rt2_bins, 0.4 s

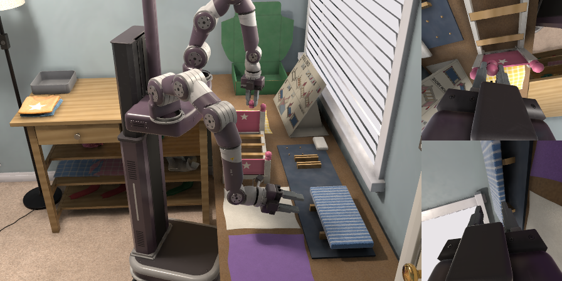R 579 -317 860, 92 31 -25, -23 -8 -97, 43. L 301 220 966, -1 0 -100, -100 8 1, 24. Base. Camera 679 -1650 1876, -25 83 -50, 96 28 -2

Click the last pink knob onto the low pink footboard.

0 142 159 128 129 128 141 139 128 128 128 128 128 128 216 129 127 115
